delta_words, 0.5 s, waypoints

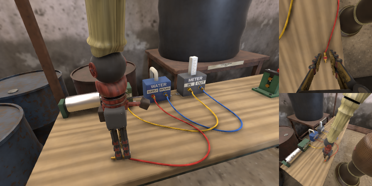R -80 369 318, -1 100 0, 10 0 -100, 31. Base. Camera 1260, -3 47 88, 100 7 0

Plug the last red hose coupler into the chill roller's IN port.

R right 1 down 28 near 1 ccw 1 close 31 B500500500
